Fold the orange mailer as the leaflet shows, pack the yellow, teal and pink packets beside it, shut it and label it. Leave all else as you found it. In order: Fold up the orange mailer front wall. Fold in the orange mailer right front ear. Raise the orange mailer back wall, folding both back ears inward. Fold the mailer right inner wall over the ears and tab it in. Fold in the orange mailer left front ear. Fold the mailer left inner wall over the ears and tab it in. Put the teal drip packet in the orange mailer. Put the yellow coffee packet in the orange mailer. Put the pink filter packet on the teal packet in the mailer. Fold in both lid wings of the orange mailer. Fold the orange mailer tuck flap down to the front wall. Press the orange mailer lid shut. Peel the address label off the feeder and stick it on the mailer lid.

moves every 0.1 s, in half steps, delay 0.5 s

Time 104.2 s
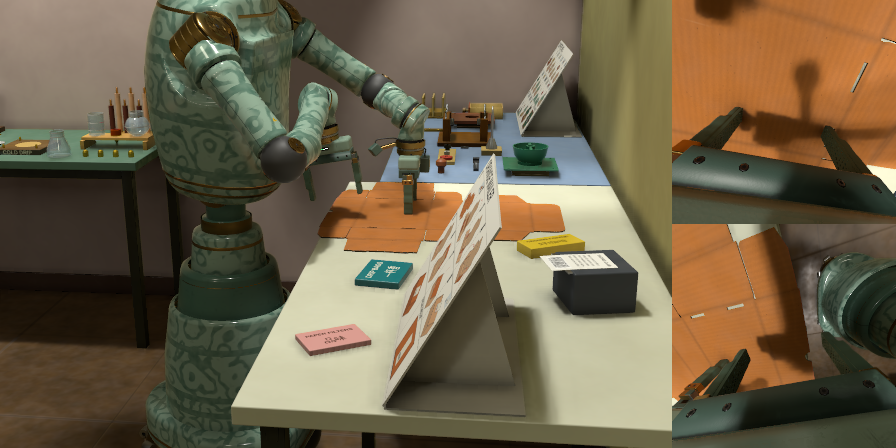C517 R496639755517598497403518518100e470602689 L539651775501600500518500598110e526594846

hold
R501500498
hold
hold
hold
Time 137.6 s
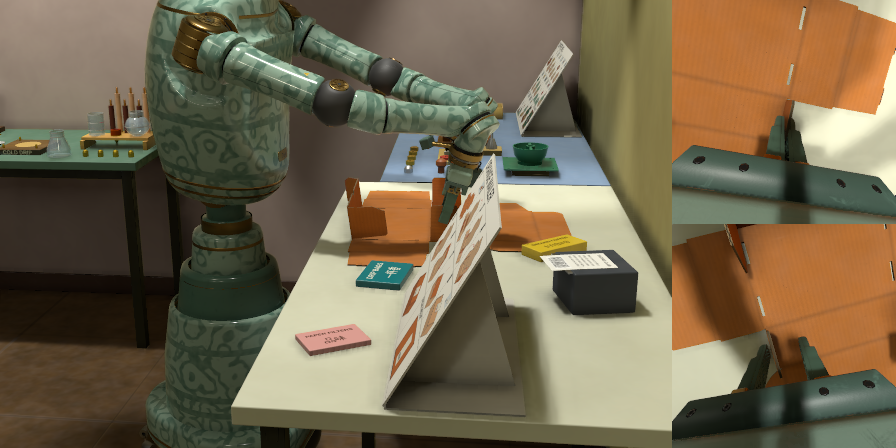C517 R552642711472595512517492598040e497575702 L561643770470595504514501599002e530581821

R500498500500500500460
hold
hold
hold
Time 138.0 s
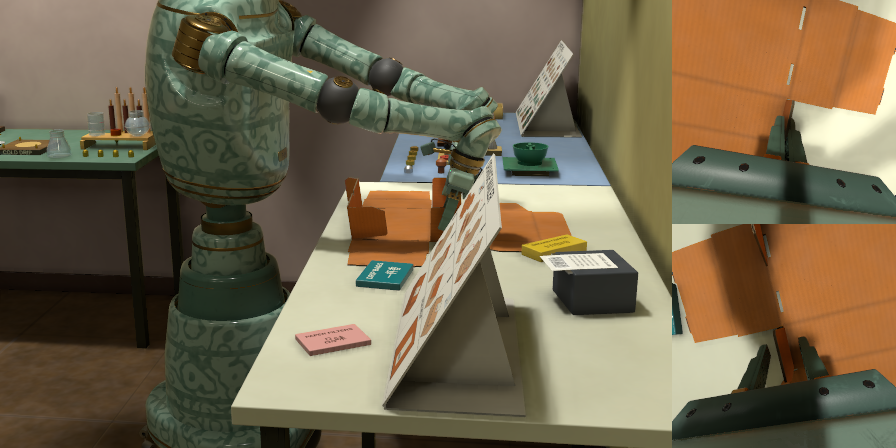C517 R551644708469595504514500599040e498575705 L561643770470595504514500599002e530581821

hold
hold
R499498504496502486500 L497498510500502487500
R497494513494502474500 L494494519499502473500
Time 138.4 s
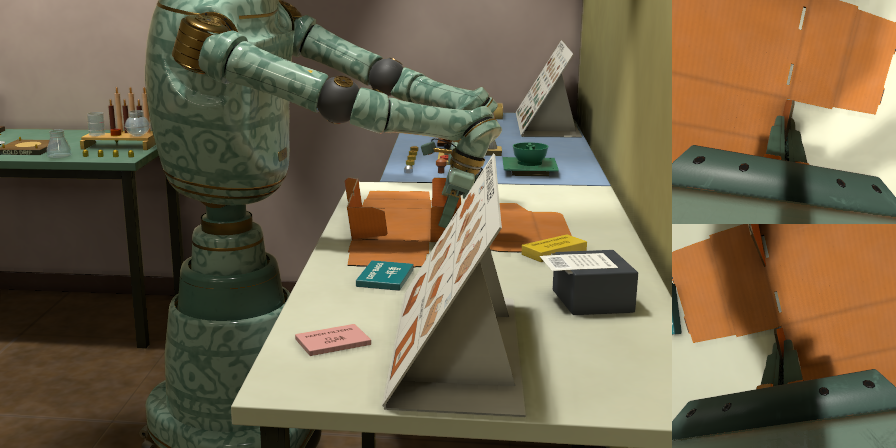C517 R551644708469595505514500599002e498575705 L561643769469595503514501599002e530581821

R490494521495502466500 L491494529497502466500
R491492529496502465500 L490494536497502466500
R491492535494502464500 L492496543497502463500
R492494538494502464500 L492496546497500463500
R492494538494502464500 L491498545497500463500
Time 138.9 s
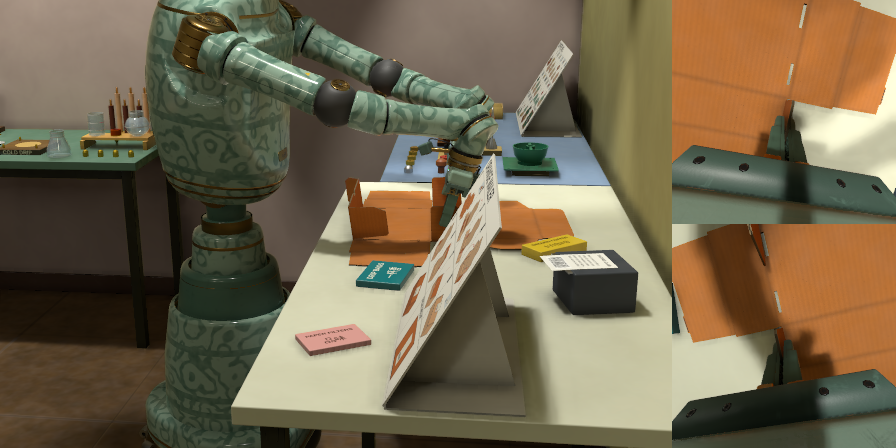C517 R551643709478598502514501599002e493577696 L561642771479598502514501599002e531583829

R491494535494502464500 L492498543498500462500
R491494532496502462500 L490500542498500462500
R491496529496502462500 L489500538498500462500
R489496522493504462500 L488502532498500462500
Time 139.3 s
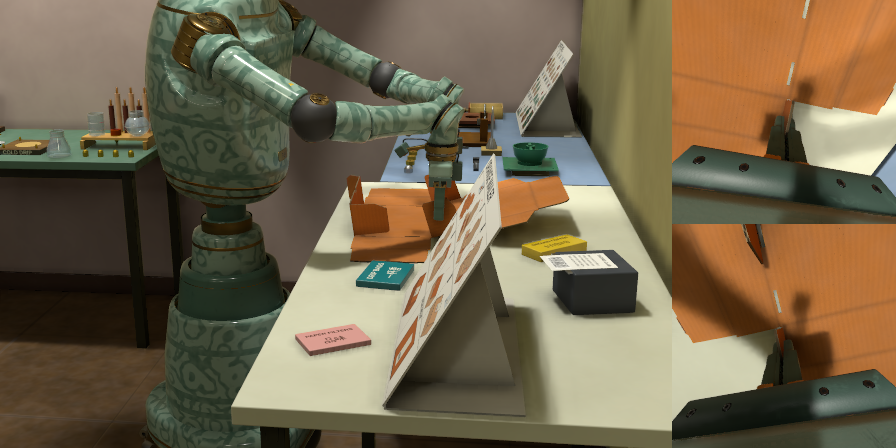C517 R549642717504600499513500599002e483581684 L559640778505600498514501599002e531586847

R487498515493504462500 L488502524497500463500
R488498508496502462500 L487504518497500463500
R486500501496502462500 L485504511497500463520
R489498498495502472500e472514489 L489504507499498473500
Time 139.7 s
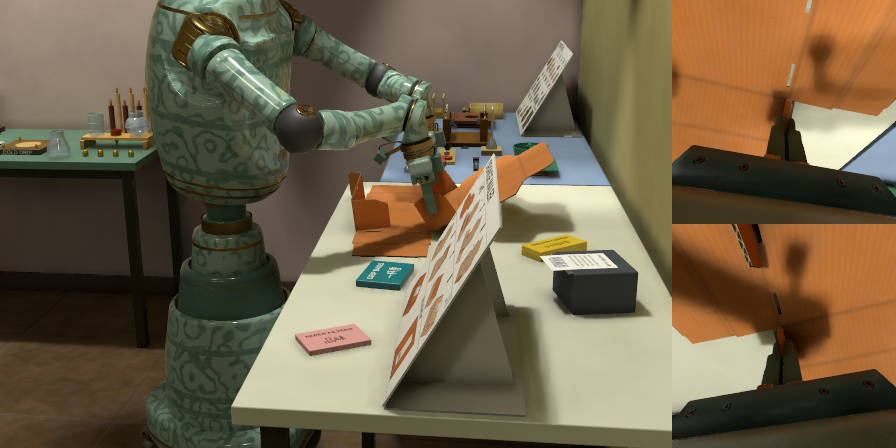C517 R547641725531595496513500599002e476586680 L557639786531595494514501599002e528589861

L495502503500498487500
hold
hold
L497502500504500517500
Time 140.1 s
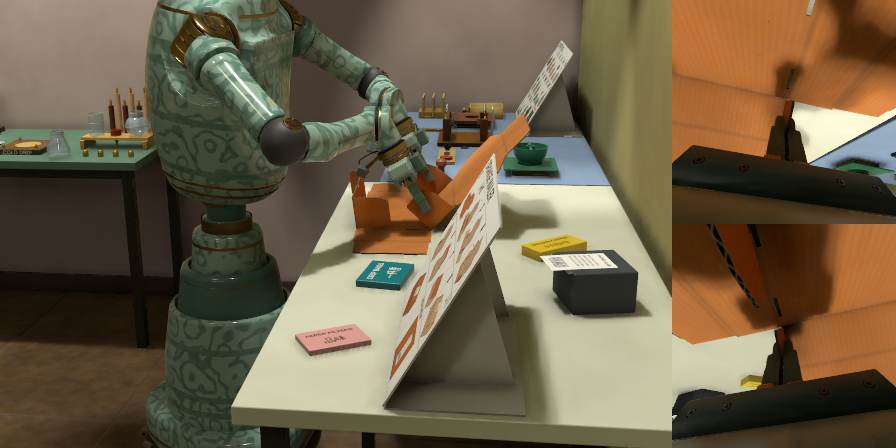C517 R544641728555583492514500599002e468591677 L554639789555583491515501599014e523593867

L494504500506500539500
L496504499508500552500
L494504500507500556500
L493502499507500556500
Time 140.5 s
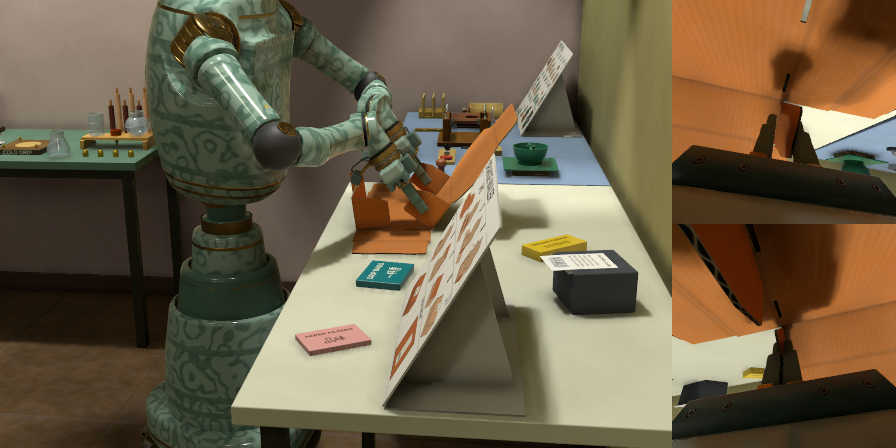C517 R543641728559580491514500599002e467592676 L554640790558581492514500599022e522595867

L492500501508500555500
L492498501508500555500
L493496502507500556500
L494494500505500541500
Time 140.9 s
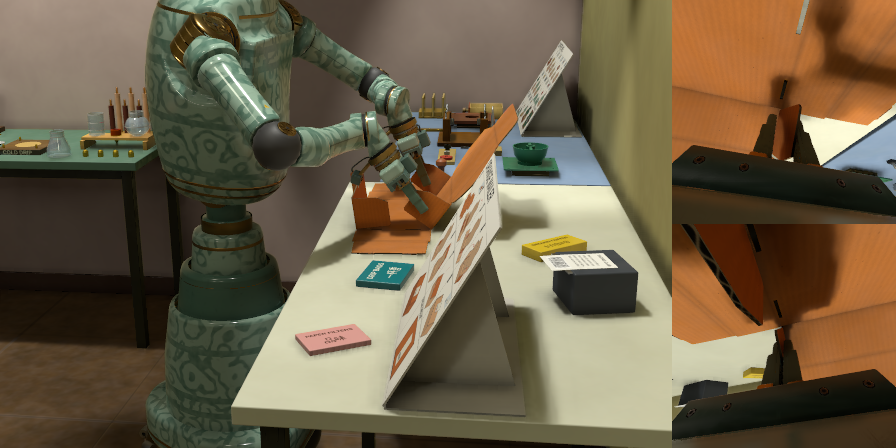C517 R543641728559581491515500599002e467592676 L553641790524597497515500599022e526590864

L496496499501498517478
hold
hold
L502500504501500498500
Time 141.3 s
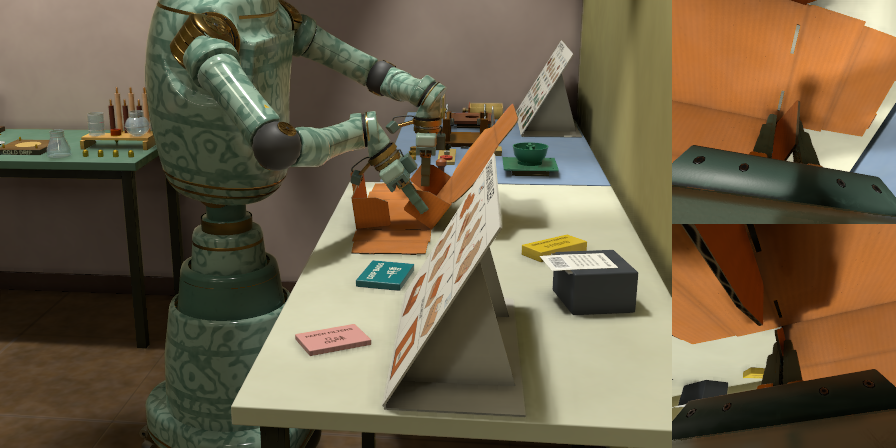C517 R543641728559580491514500599002e467592676 L551641790488599502515500599022e531585856

R501500496498502499528
L500500503
hold
hold
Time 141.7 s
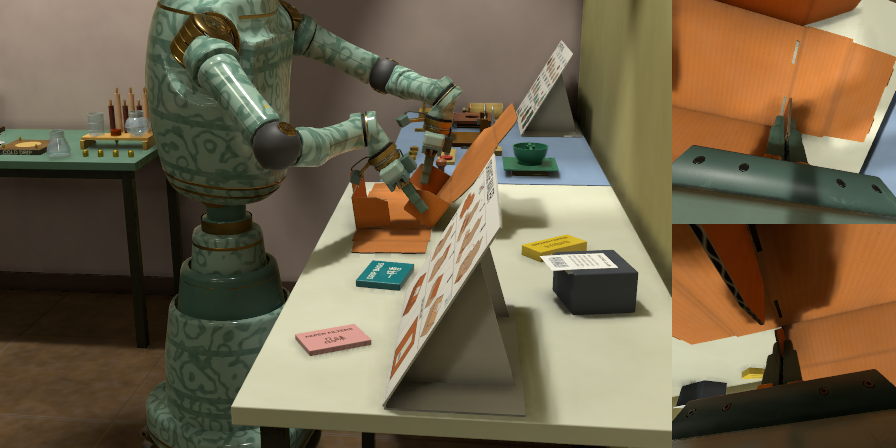C517 R543641728559580492513499599002e467592676 L551641790481598502515501599002e531585854

R497498500
R482476503 L497502500499500492500
R459444505 L493504502497500482500
R445426508 L490506502497500476500
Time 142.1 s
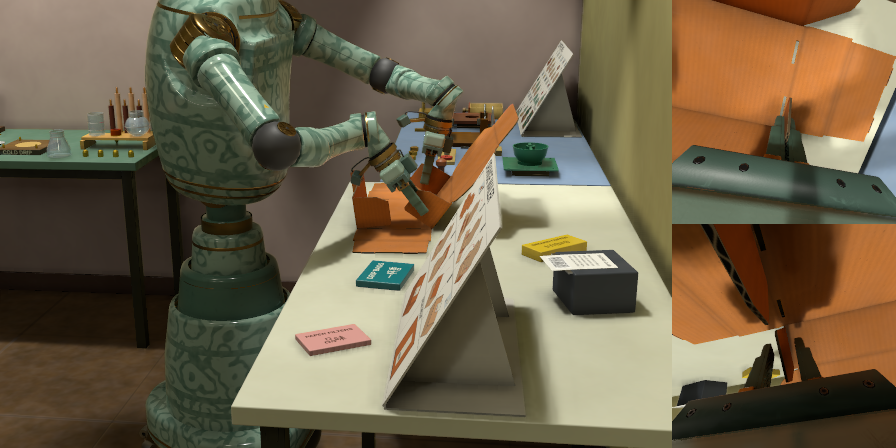C517 R544641728559580492514500599030e467592676 L551641790480598503515500599002e531585854

R441422507500500500486 L490506502498500475500
R452446480511498515500 L492508501498500475500
R467478440527492533470 L493508502497500473500
R475494415539490541500 L492508501497502473500
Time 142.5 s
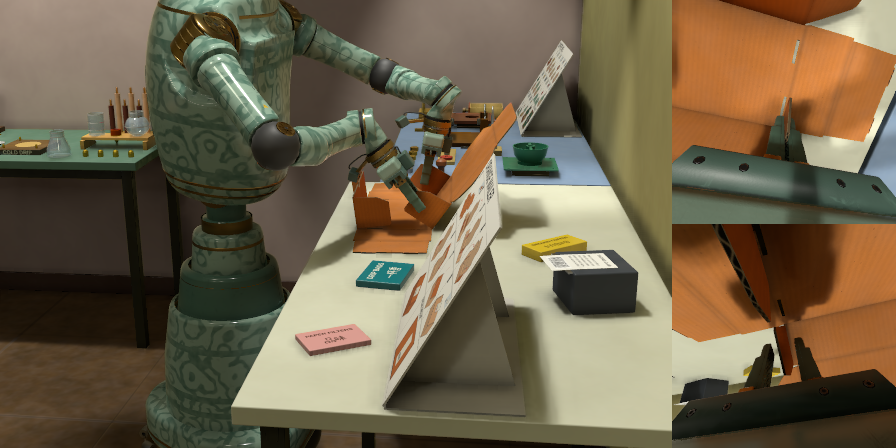C517 R539635728559580492514500599030e466591674 L550641790486599502514500599002e531585856

R476498408543490542500 L492506501498500475500
R479508411543490536500 L492506501498500477500
R483524412540490527500 L495506503498500480500
R486536412540492518500 L495506503498500480500
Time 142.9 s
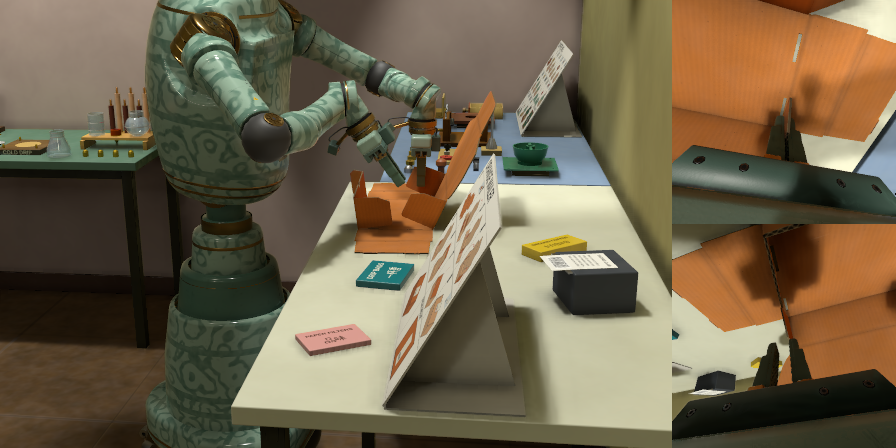C517 R529624721546588504511490599000e460583666 L548643790507600498514501599002e528588861

R488540413539492515500 L496506502498500480500
R486542415538492517500 L494506500499500483500
R485542416535492517500 L496506502499500483500
R491528443525494511500 L497502500499500486500
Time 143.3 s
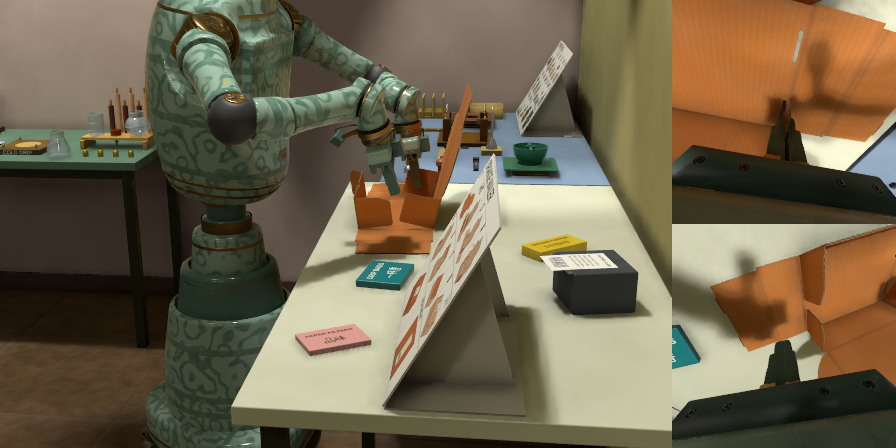C517 R524628702523591534510463592000e446574657 L547644791522597496514501599002e526590864

R495512478510498503500
hold
hold
hold
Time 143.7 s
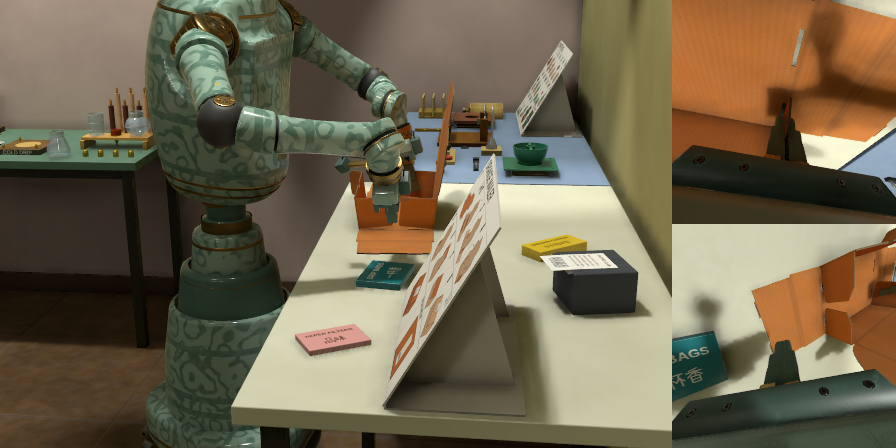C517 R522637683510580559512440579000e446577658 L546646791534594495514500599002e523593866

R500516500 L502500501494500500500
R502532501 L500500503489500501500
R503538505 L500500503487500500500
R503538505 L500498503487500500500
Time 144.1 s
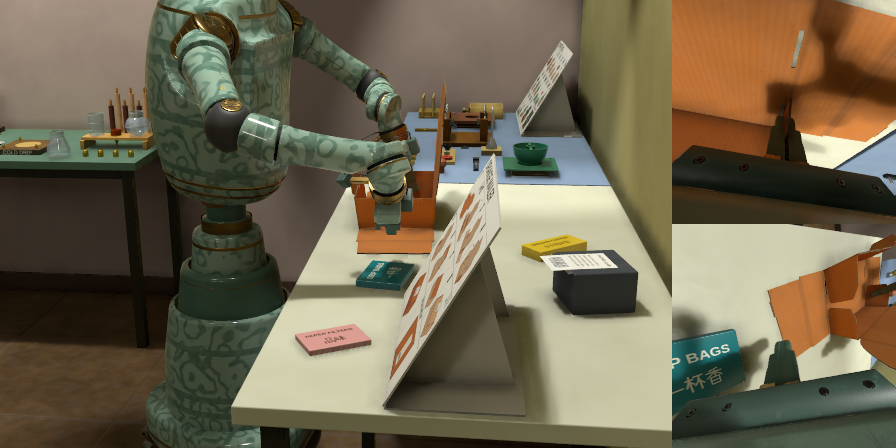C517 R521638682509579561511438578000e447578658 L546645791535593495514500599002e523593866

R501536508
R501532514
R503518521
R505506531
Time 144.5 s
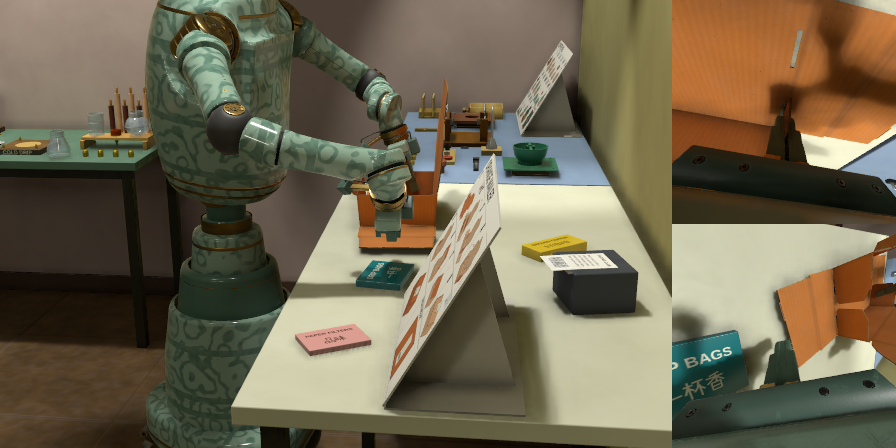C517 R522643682509579561511438578000e449581660 L546646791535593490515506599002e522593869

R505498541
R505492546
R505472541 L500500500503500500500
R506452536500500500500 L500500497508500499500
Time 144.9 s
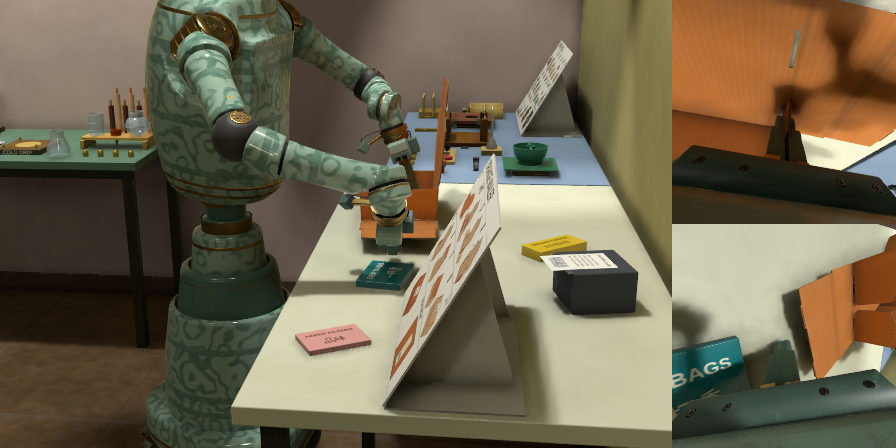C517 R523650685509579561511439578000e450584662 L546645791534593487515508599002e521593871

R507444541497500500500 L496498489507502498500
R507444541492500501500 L498498493505502497500
R506446542485500503500 L498498496504502498500
R506448545478500505500
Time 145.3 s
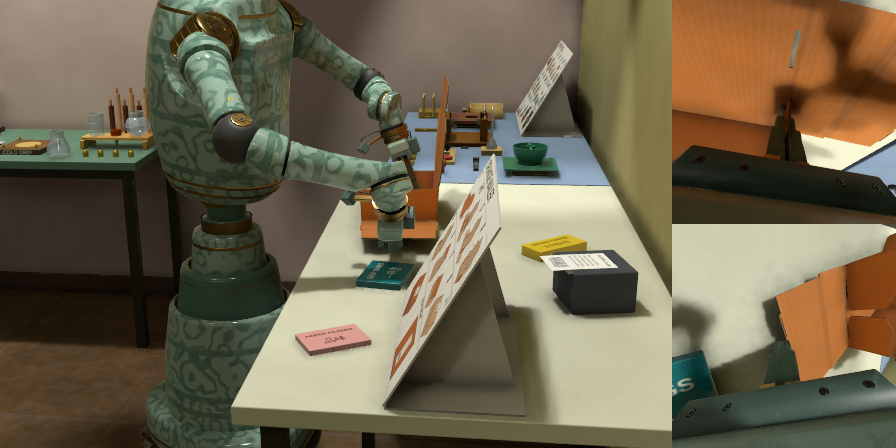C517 R524647694509579560512439579000e450584662 L546646792534593490513506599002e522593870

R507454548472500505500 L498498499500500497500
R507460548468500504510 L497500500500500494500
R507468548466500505507 L496502499498502490500
R507474551466500505500 L495504496498502487500
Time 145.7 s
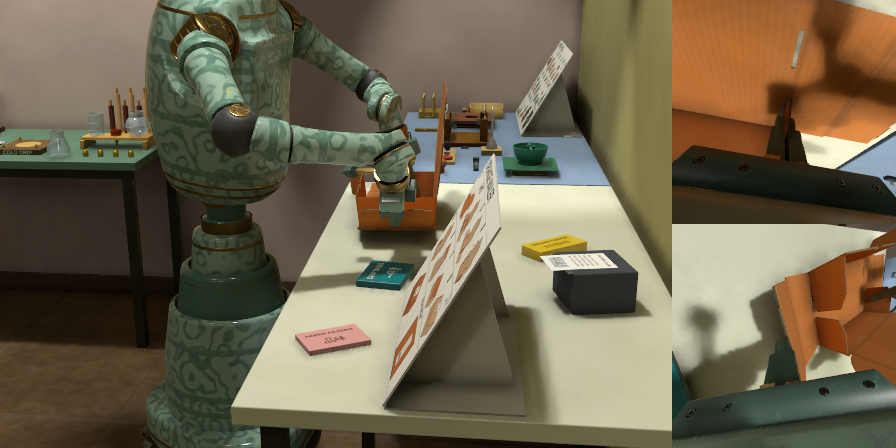C517 R525636702508583555512445582000e451579660 L546646791535594495514500599002e523593866

R508482552466500505500 L495506496498502487500
R508486552464500506516 L494506498498502487500
R507492553464500506500 L497506497498504490500
R508500552468500504519
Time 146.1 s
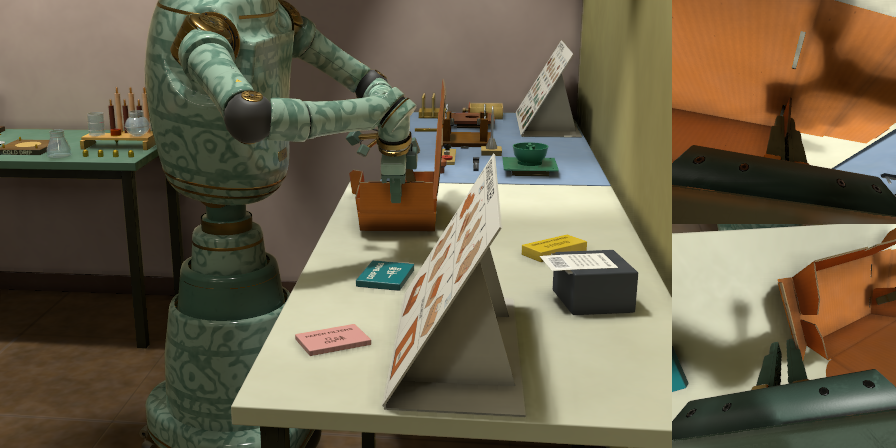C517 R526627712505594534514466593007e459573661 L546646791538592495513500599002e522594867

R507514535480500502500 L498506499
R504530520493500496508
R502540513498500487500
R501544514497500482512
